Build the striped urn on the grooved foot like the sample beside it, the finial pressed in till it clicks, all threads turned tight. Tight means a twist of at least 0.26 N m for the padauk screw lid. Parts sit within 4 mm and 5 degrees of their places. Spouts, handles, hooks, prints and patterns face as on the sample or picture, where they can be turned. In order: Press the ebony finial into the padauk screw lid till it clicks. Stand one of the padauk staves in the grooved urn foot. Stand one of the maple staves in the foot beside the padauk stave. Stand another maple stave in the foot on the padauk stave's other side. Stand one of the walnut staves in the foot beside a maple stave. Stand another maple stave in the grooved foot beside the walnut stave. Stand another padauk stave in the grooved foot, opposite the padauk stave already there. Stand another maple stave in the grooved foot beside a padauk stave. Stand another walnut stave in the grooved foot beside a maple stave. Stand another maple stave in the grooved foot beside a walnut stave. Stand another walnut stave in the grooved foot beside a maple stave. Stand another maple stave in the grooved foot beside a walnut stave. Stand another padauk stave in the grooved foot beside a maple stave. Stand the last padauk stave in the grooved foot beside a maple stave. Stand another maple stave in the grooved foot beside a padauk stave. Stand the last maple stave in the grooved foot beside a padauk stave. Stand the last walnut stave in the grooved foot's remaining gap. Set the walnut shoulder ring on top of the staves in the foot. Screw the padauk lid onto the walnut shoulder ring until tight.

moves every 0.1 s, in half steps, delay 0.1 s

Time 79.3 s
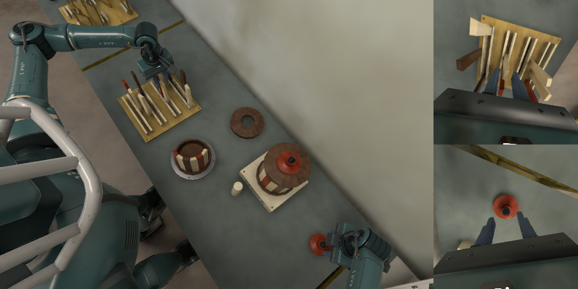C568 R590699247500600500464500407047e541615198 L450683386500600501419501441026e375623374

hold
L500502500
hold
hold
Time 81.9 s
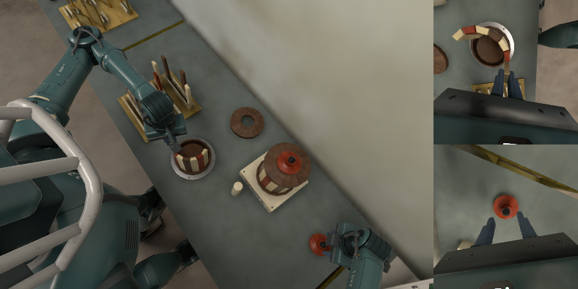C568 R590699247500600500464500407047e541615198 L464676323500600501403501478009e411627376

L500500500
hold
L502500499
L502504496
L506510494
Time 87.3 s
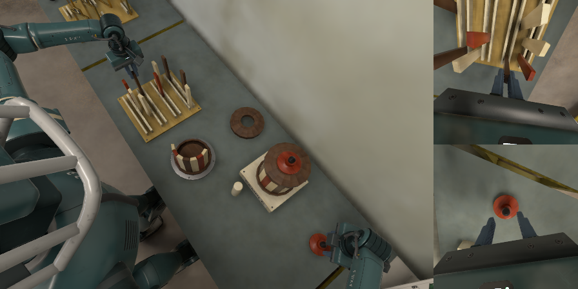C568 R590699247500600500464500407047e541615198 L421685396499600501418500442010e354617364

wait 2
L500482500
L499462498500498500500
L507450491500492500500
L518454480500482500500
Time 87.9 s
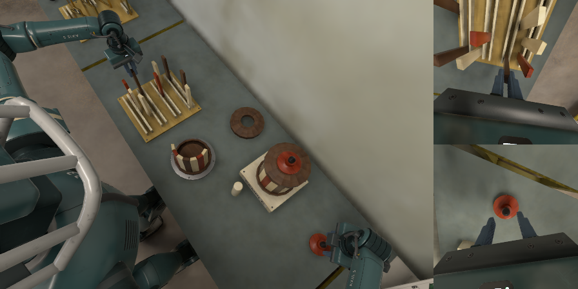C568 R590699247500600500464500407047e541615198 L421681396499600501419500442009e353617364

L540472462500462500500
L557490443500442500500
L567500432501432502500
L573502426500426500500
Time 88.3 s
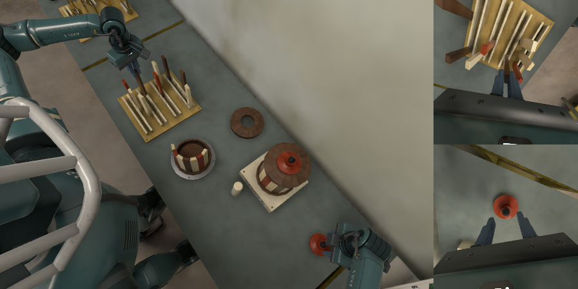C568 R590699247500600500464500407047e541615198 L429675388499600501438500422009e357618366

L570500426500426500500e557512529
L570500426500424500500e566508528
L573500426500424500500
L573500426500424500500
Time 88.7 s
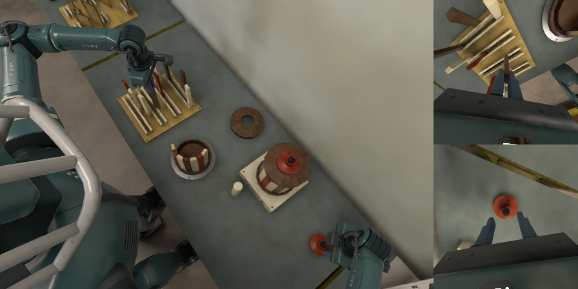C568 R590699247500600500464500407047e541615198 L445675372499600502488502401009e370621372

L573500426500424500500
L571500427499424498500
L573500426499424498500
L573500426500424500500
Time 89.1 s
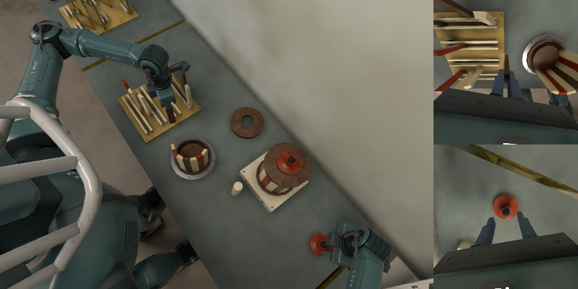C568 R590699247500600500464500407047e541615198 L461675355499600501544501410009e389624377

L573500426500424500500e604506494
L573500426502424499500
L572500429502428499500
L568502434500434500500
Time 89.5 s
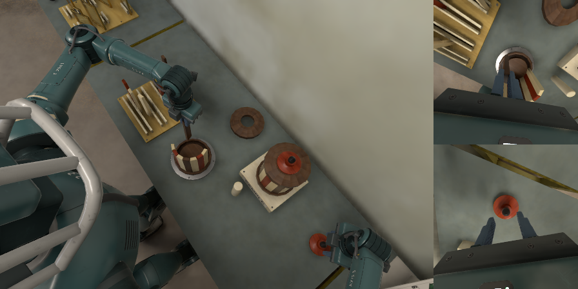C568 R590699247500600500464500407047e541615198 L477675339499600501585501448009e412626376

L556504446499454498500
L547506458499472498500
L537508469
L528508476500496500500
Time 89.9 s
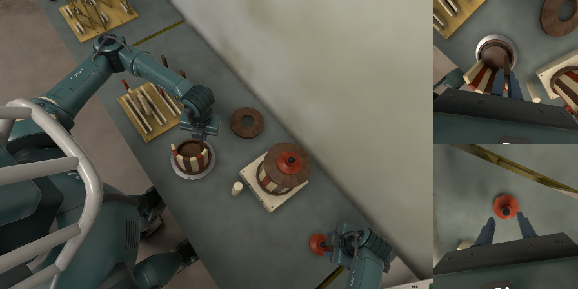C568 R590699247500600500464500407047e541615198 L490676326500600501598500481009e428628370

L516504488
hold
L500500500
hold
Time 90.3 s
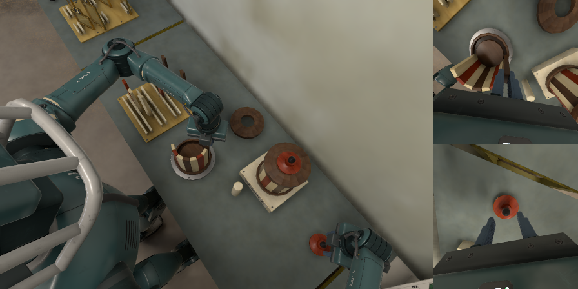C568 R590699247500600500464500407047e541615198 L494677323500600501599500483009e433629368

hold
L496504498
L494508494
L496512493
L497516495499498498500
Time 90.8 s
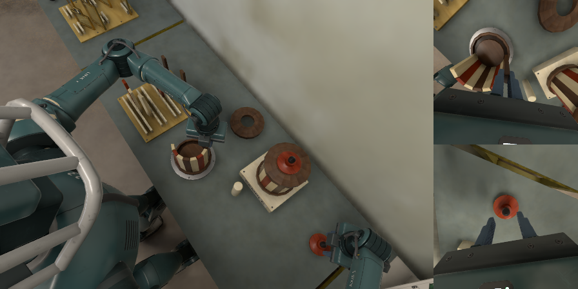C568 R590699247500600500464500407047e541615198 L493678322500600501599500483009e433629368

L498518497
L498516501500500500500
L500514500
L500514500
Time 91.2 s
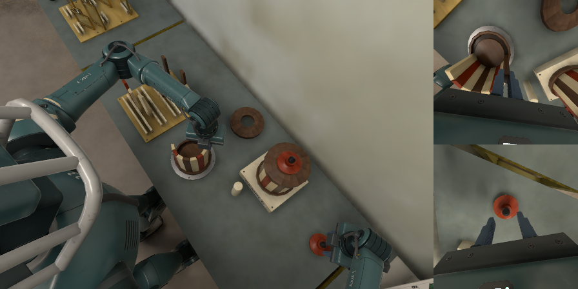C568 R590699247500600500464500407047e541615198 L493681322501600500599499483009e432631368

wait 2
L500502500
hold
L500502500500500500517
hold
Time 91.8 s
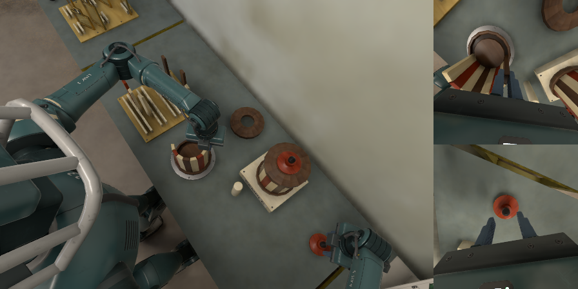C568 R590699247500600500464500407047e541615198 L493683322501600500599499483009e432632368

hold
hold
L500496500
L500482500
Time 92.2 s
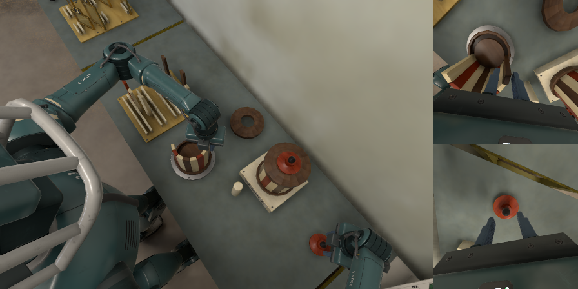C568 R590699247500600500464500407047e541615198 L493683322501600500599499483026e432632367

L499466503
L497458514500494500500
L490458529500488500500
L481474558500480500500
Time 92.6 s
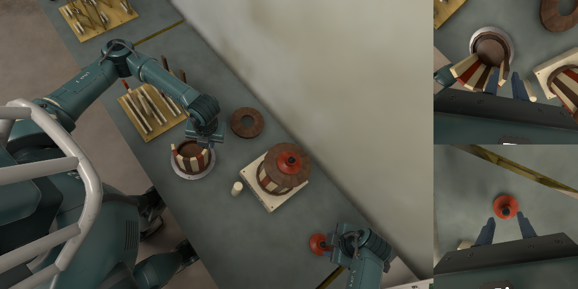C568 R590699247500600500464500407047e541615198 L492677323501600500599499485026e432629368

L473492584500472500500
L469502596500466500500
L467504597501464502500
L468504598501464502500
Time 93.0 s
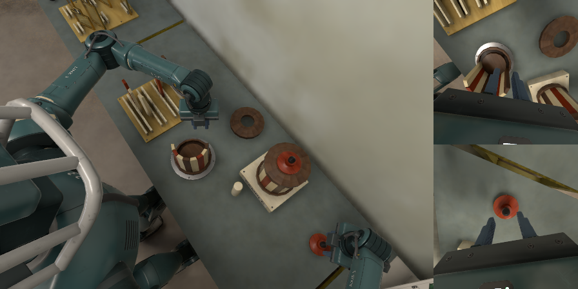C568 R590699247500600500464500407047e541615198 L487674339501600500600499505026e420628373

L470504597500466500500
L467502601500466500500
L469502596500466500500
L471504592500466500500
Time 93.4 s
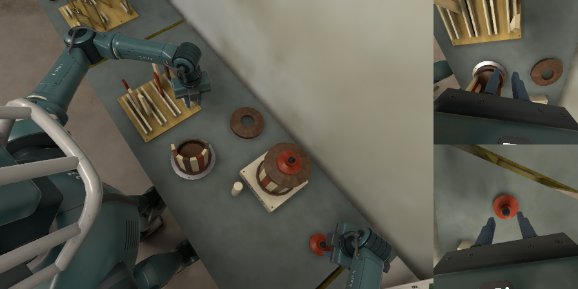C568 R590699247500600500464500407047e541615198 L480674361500600500595500531026e406627376

L474508581500470500500
L480510561501478502500e478490502
L487510540503486501500e487492501
L494506522502492499500
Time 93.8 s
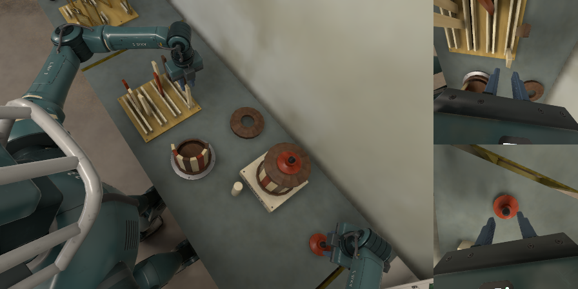C568 R590699247500600500464500407047e541615198 L474676379499600500586501551026e399626377

hold
hold
hold
L499508498
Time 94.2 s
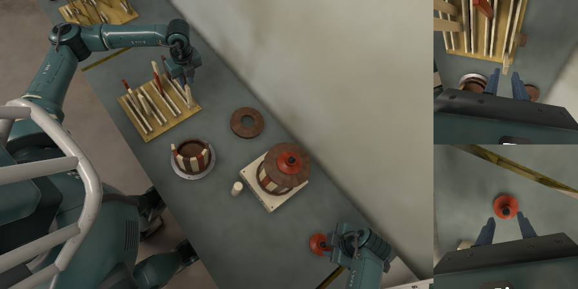C568 R590699247500600500464500407047e541615198 L473677381500600500584500554026e398626377

L500518500
L500528500
L500530500
L500528500501500502500
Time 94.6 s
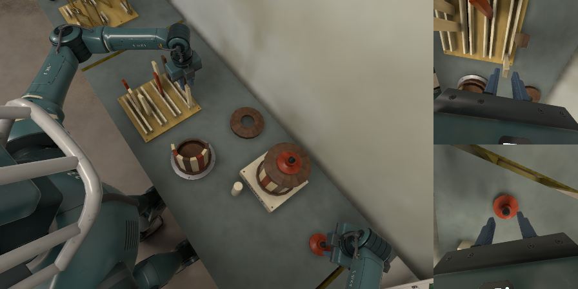C568 R590699247500600500464500407047e541615198 L473681381500600501584500554026e398627377

L500522500501500502474
L502514499
hold
hold
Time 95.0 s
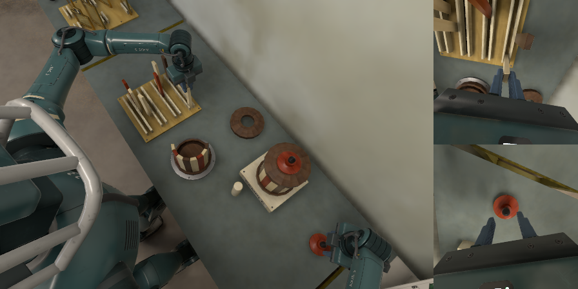C568 R590699247500600500464500407047e541615198 L473685381499600501584500554011e398629377

L500500500
hold
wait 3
L500482500
L499464498
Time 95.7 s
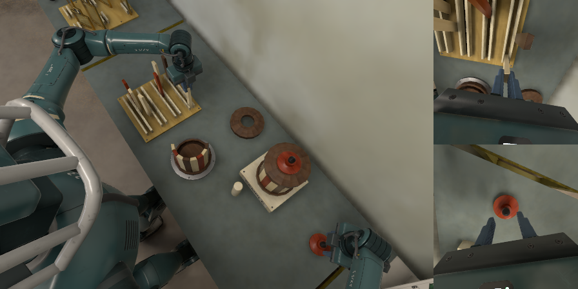C568 R590699247500600500464500407047e541615198 L473685381499600501584500554009e398629377

L503452489500502500500
L509452476500506500500
L519470449500512500500
L528490423500518500500
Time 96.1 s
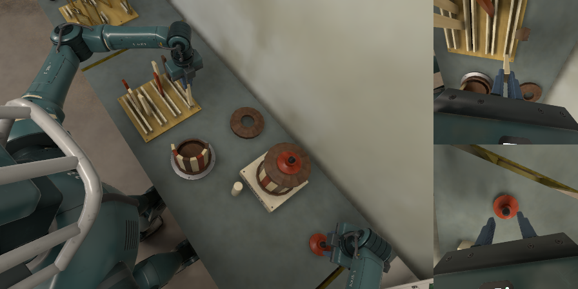C568 R590699247500600500464500407047e541615198 L475675377500600501586500552009e399626377

L532498409500520500500
L535500402498522501500
L534502405498522501500
L533502403500520500500
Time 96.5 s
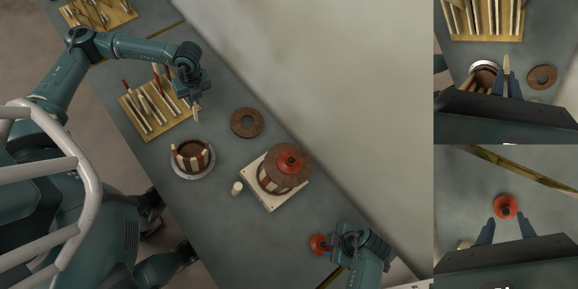C568 R590699247500600500464500407047e541615198 L482675357499600501593500538009e408627376

L534502405499520498500
L533502411497518499500
L526504431498512501500
L521506446500506500500e540498485
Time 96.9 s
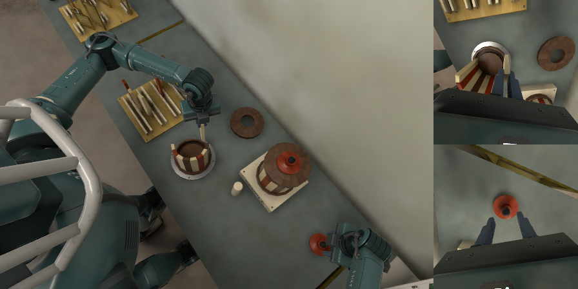C568 R590699247500600500464500407047e541615198 L489675337500600500597500524009e421629373

L518508459
L514506468
L508506481
hold
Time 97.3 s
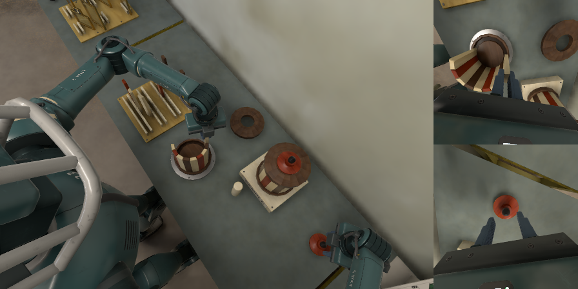C568 R590699247500600500464500407047e541615198 L492677329500600501597500523009e429629370

hold
L501498502500502500500
hold
hold
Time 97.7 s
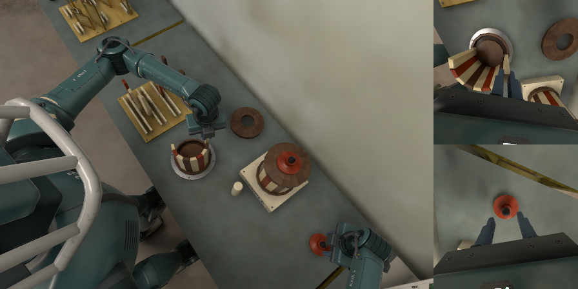C568 R590699247500600500464500407047e541615198 L493677329500600501598500522009e429629369

L499506494
L498512489
L499518491
L501522497
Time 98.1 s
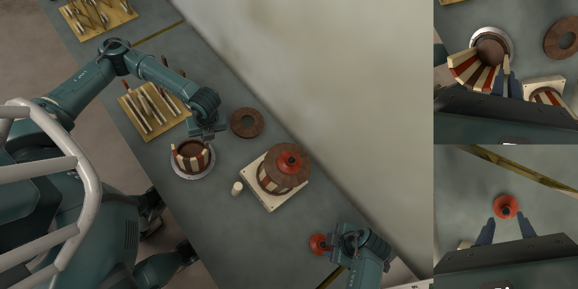C568 R590699247500600500464500407047e541615198 L493678327500600501597500522009e430630369

L500522500499498498500
L498520501
hold
hold
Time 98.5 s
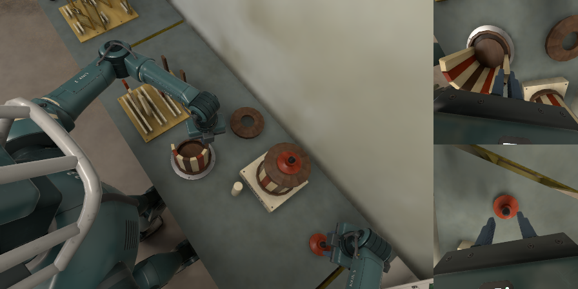C568 R590699247500600500464500407047e541615198 L492683327501600500597499523009e429632369

hold
L500502500500500500517
hold
L500500500
hold
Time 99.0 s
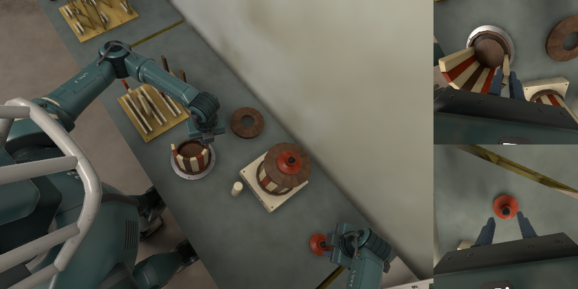C568 R590699247500600500464500407047e541615198 L492683327501600500597499523020e429632369

hold
hold
L502490499
L500474500
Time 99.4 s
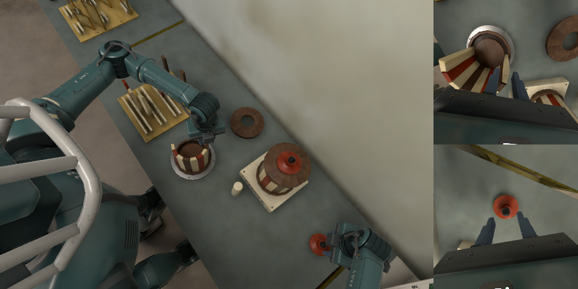C568 R590699247500600500464500407047e541615198 L492683327501600500597499523026e429632369

L496462509
L491460524500496500500
L484470547500492500500
L473488576501488502500
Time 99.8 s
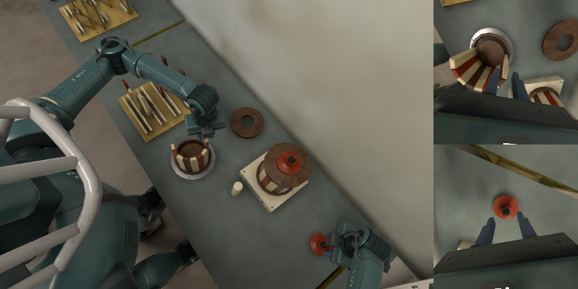C568 R590699247500600500464500407047e541615198 L492676329501600500597499524026e428629370

L467500594500486500500
L465502598500484500500
L465502598500484500500
L466500599500484500500
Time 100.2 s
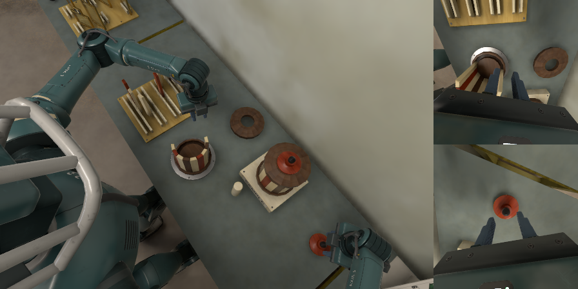C568 R590699247500600500464500407047e541615198 L485674348500600500594499534026e414628375

L466500599500484500500
L467502597500484500500
L467502597501484502500
L467502597501484502500
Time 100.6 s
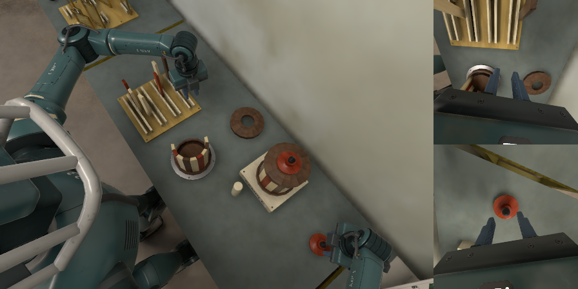C568 R590699247500600500464500407047e541615198 L478674370500600500589500545026e402627377

L469502596502484499500
L471504587502486499500
L476508573500488500500
L482510552500492500500
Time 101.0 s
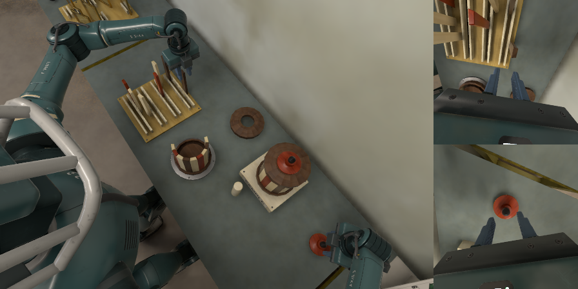C568 R590699247500600500464500407047e541615198 L471675391500600500583500555026e396626377

L490510529502496499500
L496504512
L499500503
hold
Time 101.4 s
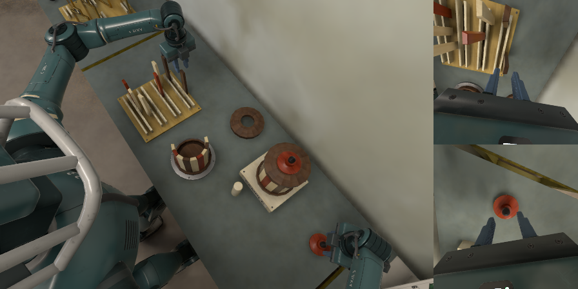C568 R590699247500600500464500407047e541615198 L468677398500600500581500559026e395626377

hold
L500510500
L500520500501500502500
L500526500e503498501
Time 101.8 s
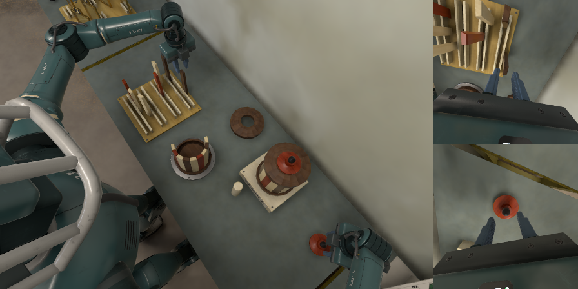C568 R590699247500600500464500407047e541615198 L468678399500600501581500559026e395626377

L502530499e503500501
L502526499e502508499
L500522500501500502474
L500512500
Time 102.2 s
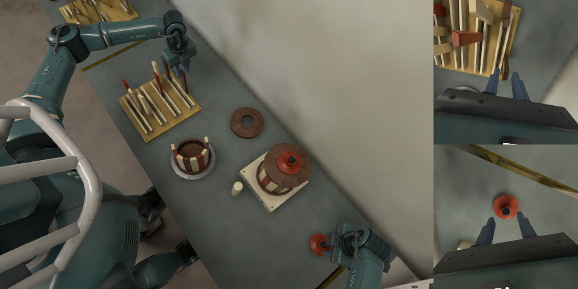C568 R590699247500600500464500407047e541615198 L468684398499600501581500559026e396627377

L500508500
L500502500
hold
hold
L500482500
